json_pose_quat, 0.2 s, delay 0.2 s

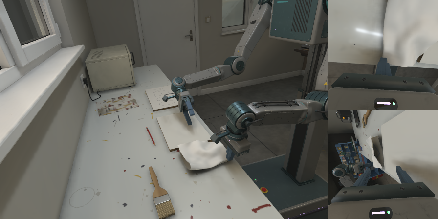R 693 90 78, 0 87 -50, 0 -50 -87, 76. L 628 341 26, 2 -21 -98, 12 -97 21, 0. Camera 949 892 565, -15 -88 -45, -97 22 -11
{"right": {"position": [0.693, 0.090, 0.078], "rotation": [0.500, -0.866, 0.001, 0.000], "gripper": 0.076}, "left": {"position": [0.628, 0.341, 0.026], "rotation": [0.106, 0.992, 0.062, 0.003], "gripper": 0.000}}

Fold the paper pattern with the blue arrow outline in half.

{"left": {"position": [0.628, 0.341, 0.025], "rotation": [0.107, 0.992, 0.062, 0.002]}}
